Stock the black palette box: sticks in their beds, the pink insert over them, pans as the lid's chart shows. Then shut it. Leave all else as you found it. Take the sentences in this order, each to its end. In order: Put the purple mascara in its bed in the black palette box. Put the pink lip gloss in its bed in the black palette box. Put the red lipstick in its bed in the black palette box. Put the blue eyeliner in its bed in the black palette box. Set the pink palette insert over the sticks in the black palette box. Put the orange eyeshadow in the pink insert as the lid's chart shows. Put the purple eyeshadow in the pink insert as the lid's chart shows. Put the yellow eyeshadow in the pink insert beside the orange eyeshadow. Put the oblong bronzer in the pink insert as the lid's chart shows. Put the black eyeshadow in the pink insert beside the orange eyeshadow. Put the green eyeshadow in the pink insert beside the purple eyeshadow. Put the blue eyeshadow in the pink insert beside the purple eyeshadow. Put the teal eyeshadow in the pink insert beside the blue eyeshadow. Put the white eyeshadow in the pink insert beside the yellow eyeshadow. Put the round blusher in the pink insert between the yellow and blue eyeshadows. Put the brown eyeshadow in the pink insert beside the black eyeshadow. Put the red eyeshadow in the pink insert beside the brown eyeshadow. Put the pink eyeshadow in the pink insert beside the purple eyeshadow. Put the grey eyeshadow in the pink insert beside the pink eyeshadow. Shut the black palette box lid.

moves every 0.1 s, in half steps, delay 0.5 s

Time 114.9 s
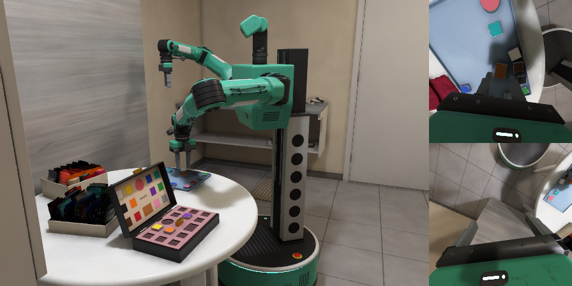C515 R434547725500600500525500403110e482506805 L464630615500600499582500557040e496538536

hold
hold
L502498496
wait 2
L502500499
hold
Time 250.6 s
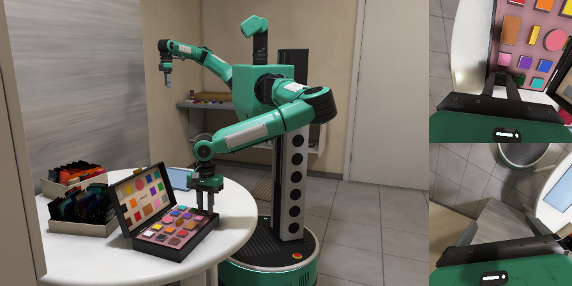C515 R434546725500600500525500403110e482506805 L493631502500600500409500542025e580544508

L501500502500502500510
L501500502500502500507
hold
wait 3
L503488501
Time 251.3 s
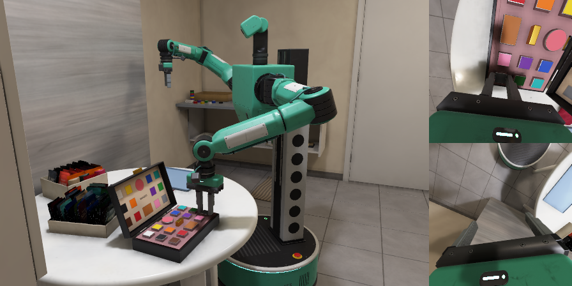C515 R434546725500600500525500403110e482506805 L493631503500600500410500543035e580544508

L501476502
L498454501500496500500
L496436501498490501526
L491430501496480501500
L487432499494470502500
L483438500494464502500
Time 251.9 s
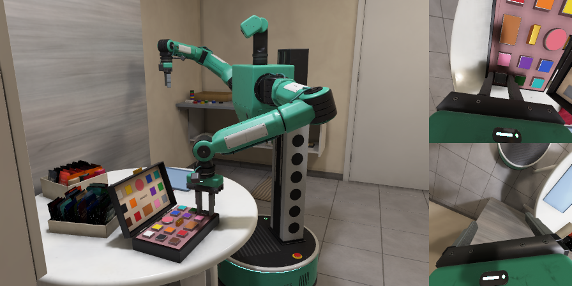C515 R434546725500600500525500403110e482506805 L493630502500600500410500543032e580544508

L481444501494462502500
L477446499494462502500
L476446500493462500500
L473450499494462499500
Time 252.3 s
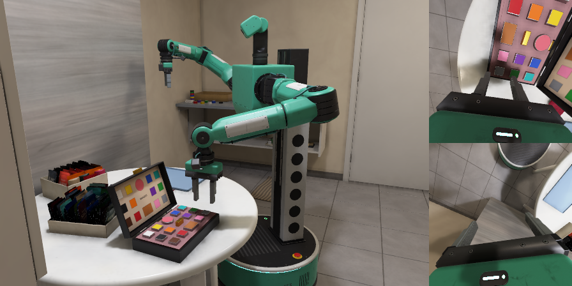C515 R434546725500600500525500403110e482506805 L492618502500600499407500536057e582543508

L471452500494462499500
L467454501494462499500
L464456500493462500500e451482499
L461460500493462500500e447478500
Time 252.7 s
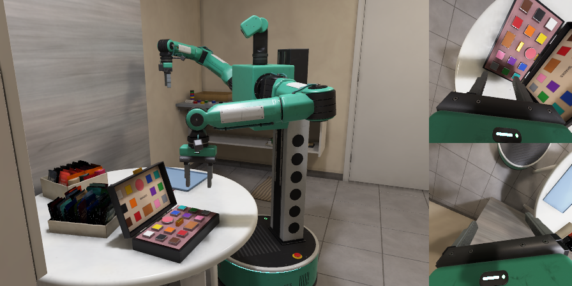C515 R434546725500600500525500403110e482506805 L487606502499600494400500509058e580542508

L458464499493462497500
L455470502495462496500
L451474502493462497500
L450480501493462497500
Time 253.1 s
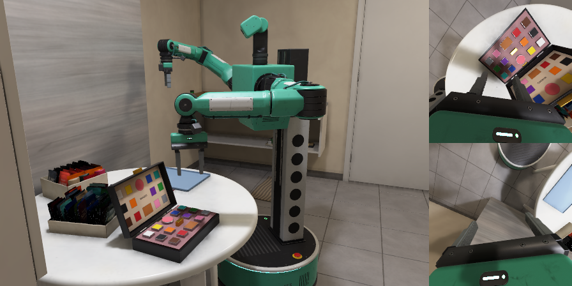C515 R434546725500600500525500403110e482506805 L481596502503599490402501480058e572540507

L450484501495462496500
L450488501495462496500
L448492502495462496500
L449496503495462496500
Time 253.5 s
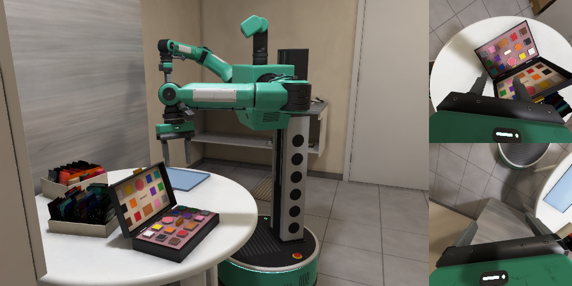C515 R434546725500600500525500403110e482506805 L471588501508599487412501452058e560536508

L448498502495464496500
L445502501498470497500
L446504503498474497500
L458506502497484499500e439496527
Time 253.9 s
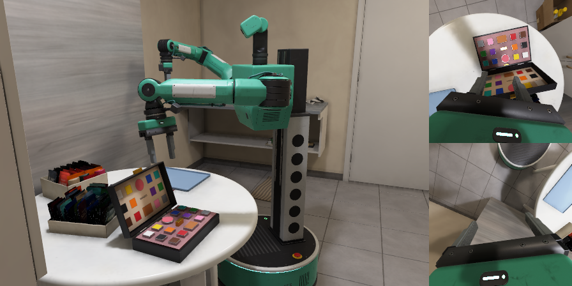C515 R434546725500600500525500403110e482506805 L460585501515598486430501429058e544533510

L472506502498494501500
L487504502
L496504501500500500500
hold
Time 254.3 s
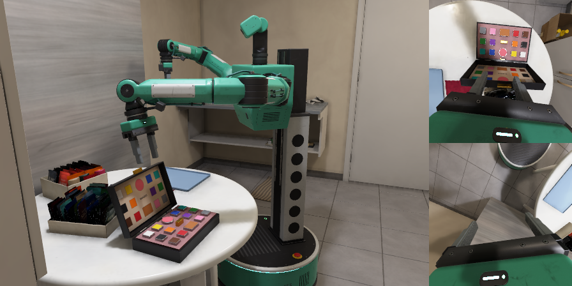C515 R434546725500600500525500403110e482506805 L448585501522597488451501413058e528533515

hold
hold
hold
hold
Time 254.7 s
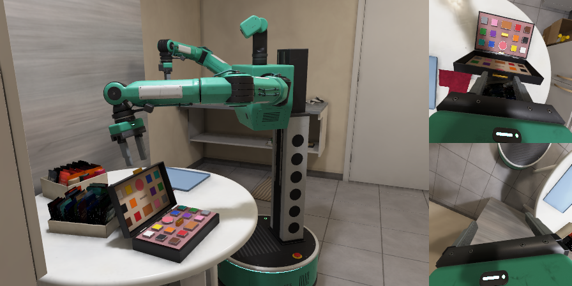C515 R434546725500600500525500403110e483506805 L440587501524597489458500409058e520532519

hold
hold
L502498499
hold
L503498501
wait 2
L509512499
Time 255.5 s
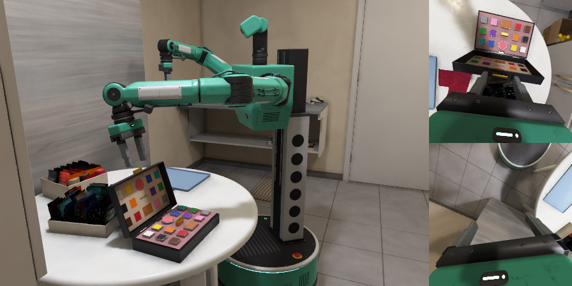C515 R434546725500600500525500403110e483506805 L440587501524597489458500409058e519532520

L513526498
L511528498500502500500
L506520501
L502512503
L501506502
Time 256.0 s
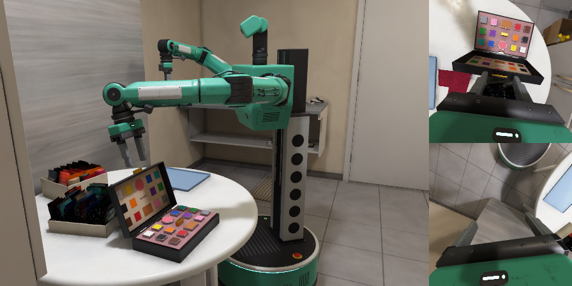C515 R434546725500600500525500403110e483506805 L440588501524597489458500409058e519532520

hold
hold
L503498501500500500496
hold
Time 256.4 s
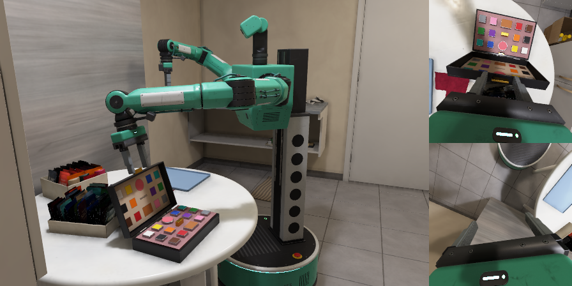C515 R434546725500600500525500403110e483506805 L442593501524596489457500410058e521535519

L501498502500500500496
hold
L503496501500500500496
L503496501
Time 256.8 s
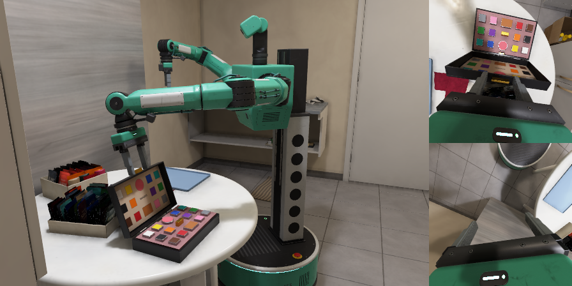C515 R434546725500600500525500403110e483506805 L442594501524596489457500410057e521535519

L503498501498500501496
L501498502
L501498502500500500496
hold
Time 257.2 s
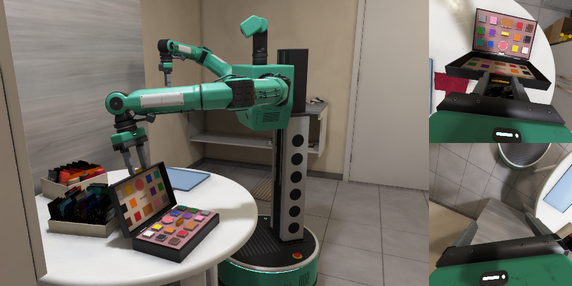C515 R434546725500600500525500403110e483506805 L442594501524596489457500410046e521535519

L503498501500500500496
hold
hold
hold
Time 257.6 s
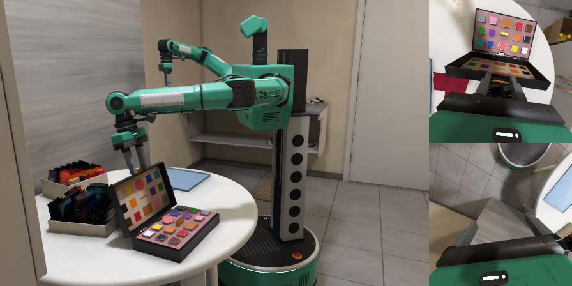C515 R434546725500600500525500403110e483506805 L442594501524596488457500410040e521535518

L520492494501500502500
L539486483502500503500
L560484474503500505500
L572486468503500508500
L580494465503500508500
L580504465503500508500
L576512465503500505500
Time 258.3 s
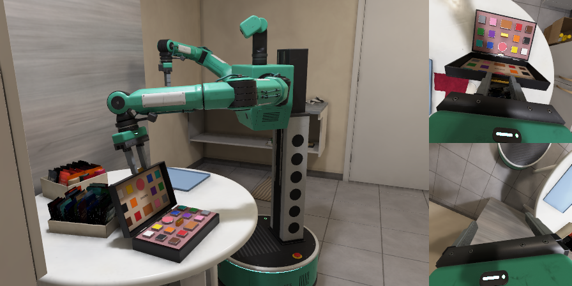C515 R434547725500600500525500403110e483506805 L444593500523597489457500410040e523535518

L574522466503500505500
L572530468502500506500
L571540469503500508500
L566548472503500508500
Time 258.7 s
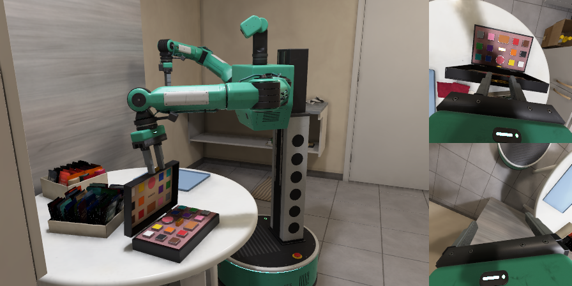C515 R434546725500600500525500403110e483506805 L459591492517598492458500409040e539535511

L560554474502500506500
L555560477502500506500
L547564480502500506500
L541570482503500508500
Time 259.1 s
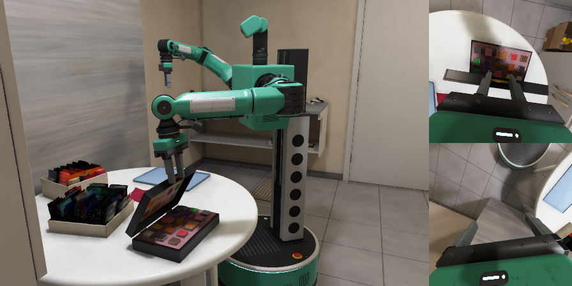C515 R434546725500600500525500403110e482506805 L475597485512599495458500409040e557538508

L534574486503500508500
L525572490502500506500
L518562495501500504500
L511544498
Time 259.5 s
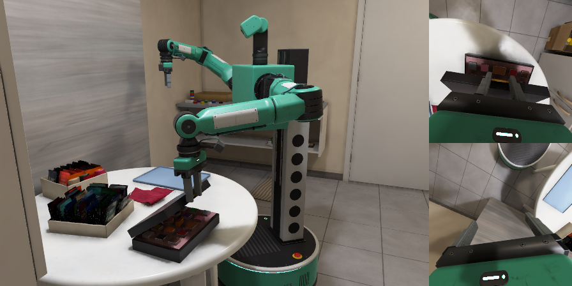C515 R434546725500600500525500403110e482506805 L487610479507600497458500409040e571542507

L506528501500500500500
L503514501500500500500
L503512501
L503512501
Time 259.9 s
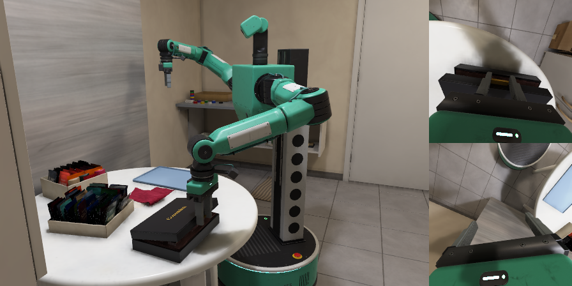C515 R434546725500600500525500403110e482506805 L494625476501600500457500410040e576544508

hold
hold
hold
L503508501500500500516
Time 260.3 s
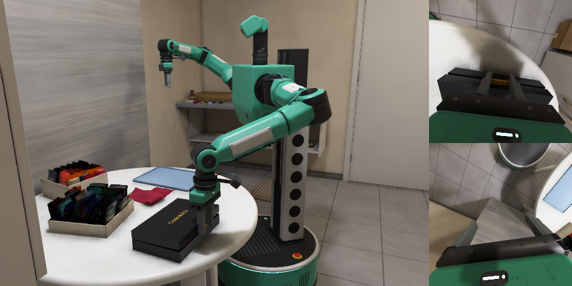C515 R434546725500600500525500403110e482506805 L494630476499600500457500410040e576545508

hold
hold
hold
hold
hold
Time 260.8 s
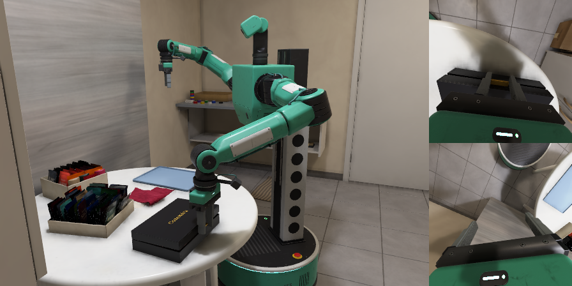C515 R434546725500600500525500403110e482506805 L494631476500600500457500410040e576545508

hold
L501498502
hold
hold
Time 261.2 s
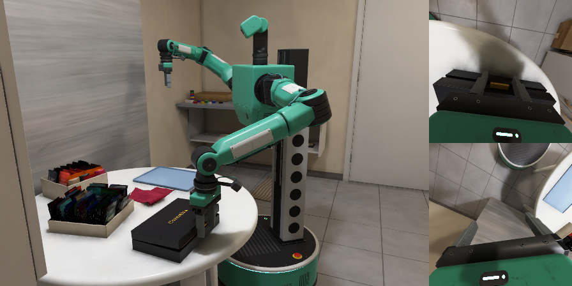C515 R434546725500600500525500403110e482506805 L495632476500600500457500410056e576545508

hold
L503482501
L506464501
L508452504
L510448510500500500540
L512440521500500500540
L515432533500500500540
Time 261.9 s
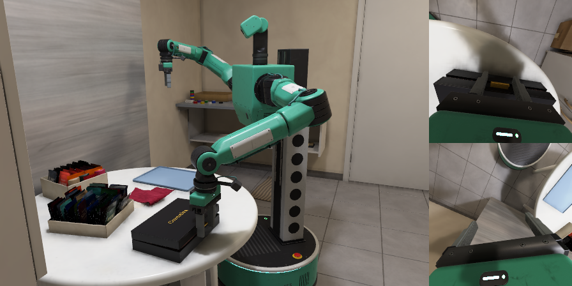C515 R434546725500600500525500403110e482506805 L495632476500600500457500410056e576545508

L518430541499500498529
L519432543
L515446533
L510466522
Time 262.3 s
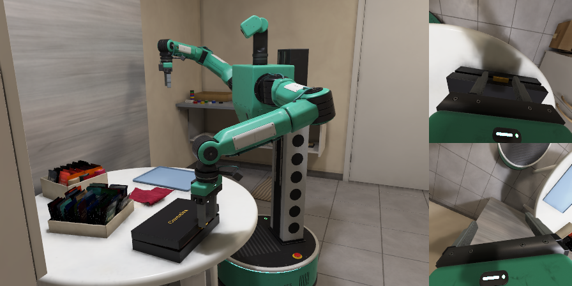C515 R434546725500600500525500403110e482506805 L496623476500600500457500410059e580544508

L505484511
hold
hold
hold
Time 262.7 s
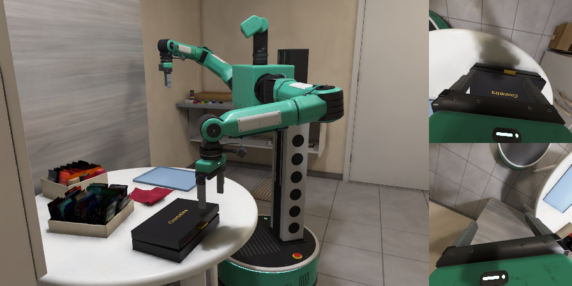C515 R434546725500600500525500403110e482506805 L499609484500600499457499410110e588543509

L488512493500500500496
L474530484
L463544477500500500496
L459550475
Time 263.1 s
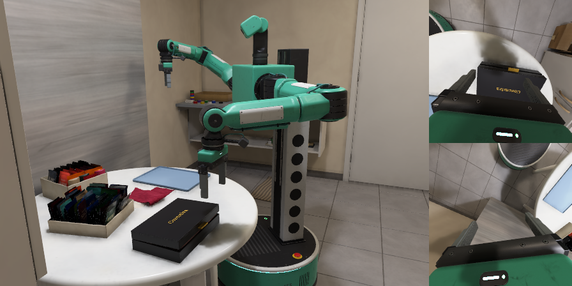C515 R434546725500600500525500403110e482506805 L500604487500600500457500410110e590543510

L461550475500500500496
L469550480
L482544488498500501496
L493536497
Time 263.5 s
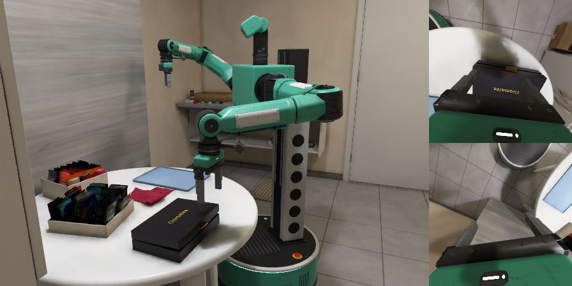C515 R434546725500600500525500403110e482506805 L497609484501600500457500410102e586543509

L500526500498500501496
L501518502
L501518502500500500496
L501524502
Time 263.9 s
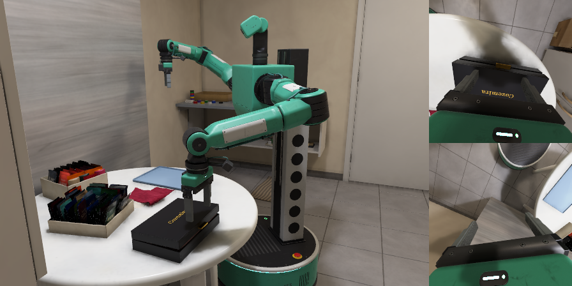C515 R434546725500600500525500403110e482506805 L489620479501600500457501410094e575545508

L500520500498500501496
L500522500
L501522497498500501496
hold
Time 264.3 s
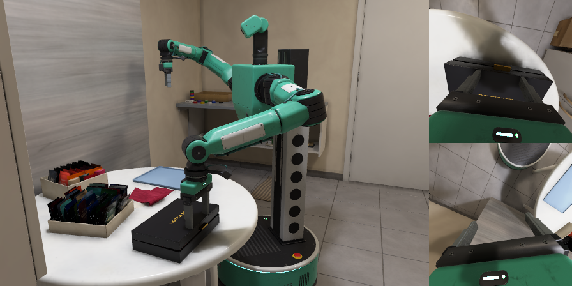C515 R434546725500600500525500403110e482506805 L488625479501600500457500410088e573546507

L501522497498500501496
hold
L499522496498500501496
hold
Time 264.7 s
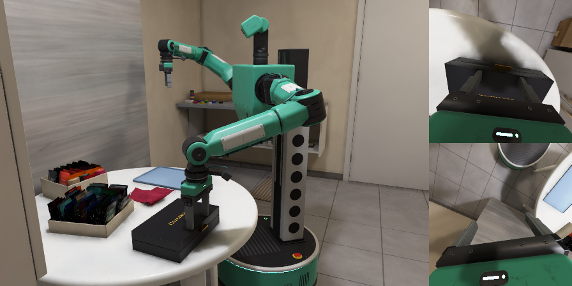C515 R434546726500600499525499403110e482506805 L488626479501600500457500410083e572546507

L499522498498500501496
hold
L501522497498500501496
hold
